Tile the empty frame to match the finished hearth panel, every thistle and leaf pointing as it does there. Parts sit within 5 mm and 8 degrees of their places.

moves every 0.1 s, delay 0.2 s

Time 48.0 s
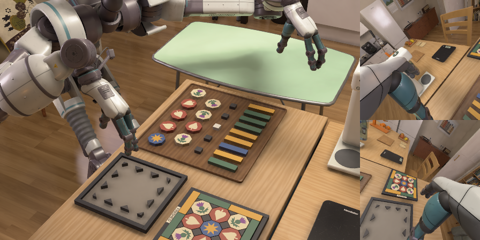C536 R450719532500600500565500424119t521486652i530630654m506630655e332721541 L590704611499600500435499576119t522514652i530370654m506370654e584709728

hold
L500499500
R500501500 L500497500e500502497
Re497496502 L500494500e499503494
Re496494503 L500492500e499502494
Re495492504 L500490500e499498495
Re494491504 L499488500e498496495
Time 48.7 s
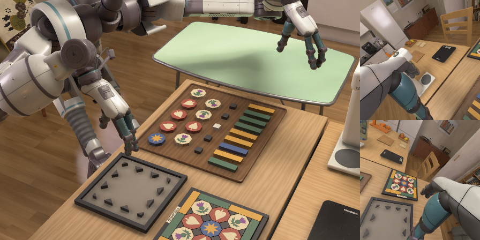C536 R450719532500600500565500424119t521486652i530630654m506630655e332720541 L590702611499600500435500576119t522514652i530370654m506370654e583710727

Re493489505 L499486500e498493495
Re492488506 L500485500e498491496
R500501500e492486506 L500483500e498489495
Re491485506 L500481500e498488495
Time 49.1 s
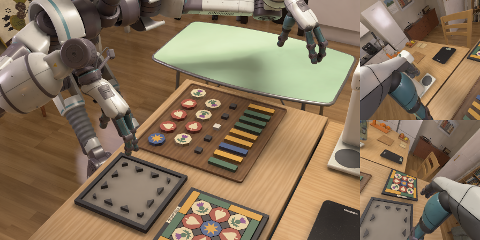C536 R450719531500600500565500424119t521486652i530630654m506630655e329716543 L590697611499600500435500576119t522514652i530370654m506370654e583708724

R500501500e492485506 L500480500e498487495
Re492485506 L500478500e498486495
Re492485506 L500478500e498485495
Re492484506 L500478500e498485495
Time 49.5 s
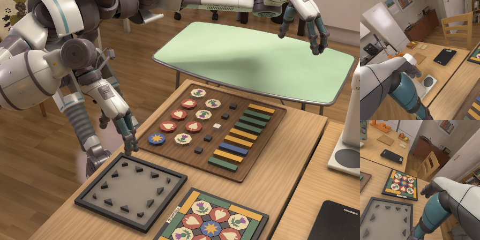C536 R450719531500600500565500424119t521486652i530630654m506630655e326710545 L590689611499600500435500576119t522514652i530370654m506370654e582703722

Re493484506 L500477500e498485495
R499501500e493484506 L500477500e498484495
Re494485506 L500480500e498485497
Re494485505 L500481500e497485498
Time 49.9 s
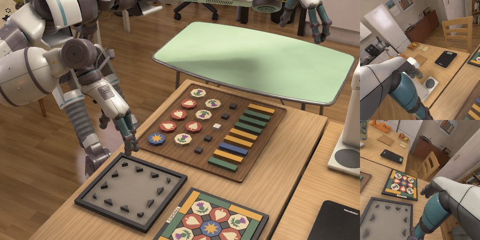C536 R450719531500600500565500424119t521486652i530630654m506630655e323703548 L590679612499600500435500576119t522514652i530370654m506370654e581696720

Re495484505 L500480500e497485497
Re495483505 L500481500e497485498
R500500501e495483505 L500483500e497485499
Re496484505 L500484500e496486499
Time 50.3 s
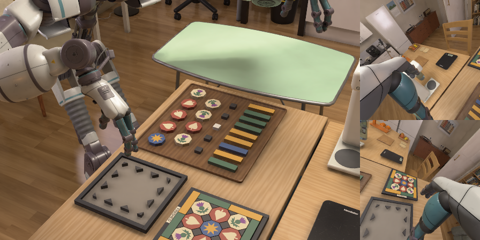C536 R450720531500600500565500424119t521486652i530630654m506630655e321697550 L590670612500600500435500576119t522514652i530370654m506370654e580689718

Re496483506 L500486499e496486501
R500500500e496485505 L500489499e496488501
R500499499e498489503 L500492500e497493500
R500500500e499494502 L500495500e498498498
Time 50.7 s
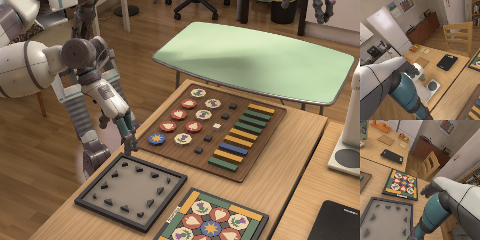C536 R450719532500600500565500424119t521486652i530630654m506630655e319690552 L590663611499600500435500576119t522514652i530370654m506370654e579682718

Re499496501 L501495499e498499496
R500498500 Le498502495
L500500500
hold
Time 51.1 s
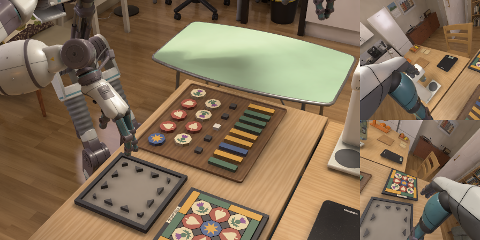C536 R450719531500600500565500424119t521486652i530630654m506630655e318686553 L590660611499600500435499576119t522514652i530370654m506370654e577681717

hold
hold
hold
Ri498500500m500490500
Ri496500500m500463493
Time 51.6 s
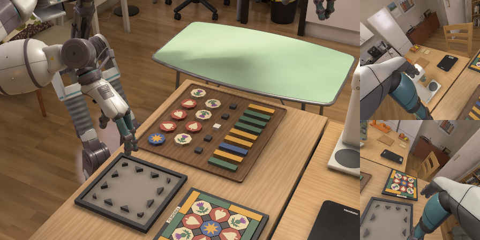C536 R450719532500600500565500424119t521486652i530630654m506630655e318686554 L590660611500600500435499576119t522514652i530370654m506370654e577681716

Ri493500499m501436468
Ri494500499m502441450
Rm503467450
hold
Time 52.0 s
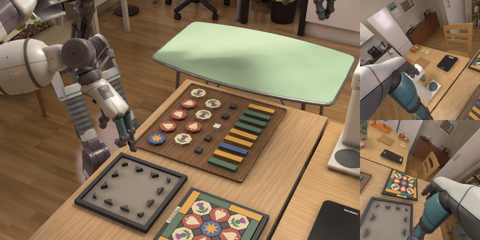C536 R450719532500600500565500424094t521486652i524629653m505574633e318686554 L590660611500600500435499576119t522514652i530370654m506370654e577681716

hold
Rm501500497
hold
Rm500500499
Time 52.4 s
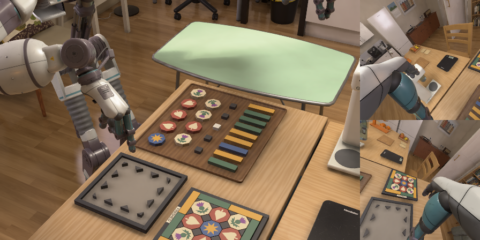C536 R450719531500600500565500424085t521486652i522629653m509555593e318686554 L590660611500600500435499576119t522514652i530370654m506370654e577681716

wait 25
R503502504500498500500t500501500i499492502
R507503508500496500500t500505501i499488502
R513506516500492500500t500508501i500487501
R519508523500489500500t500509501i500489500
R525511530500485500500t500510500i500490500
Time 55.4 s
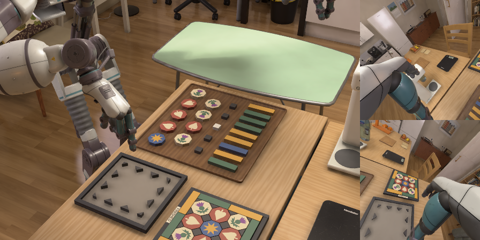C536 R451720533500600500567500426079t522488652i521622654m508555593e319687553 L590660611500600500435499576119t522514652i530370654m506370654e577681716

R530512534500482500500t500510500i500490500
R532513537500481500500t500510500i500489500
R532513538501481500500t500510500i500489500
R531513538501481500500t500511500i500489500e529518494
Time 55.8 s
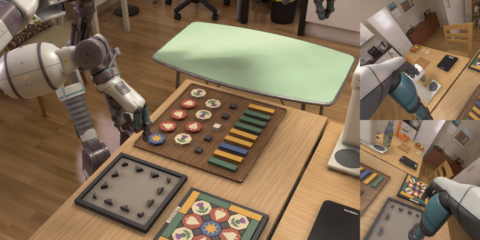C536 R461724545500600500581500441059t522501653i521607654m508555593e327694551 L590660611500600500435499576119t522514652i530370654m506370654e577681716

R531513538500481499500t500511500i501490500e530516495
R531514538500481499500t500511500i501495500
R531513538501481500500t500511500i501496500
R532514538501480500500t500510500i500496500
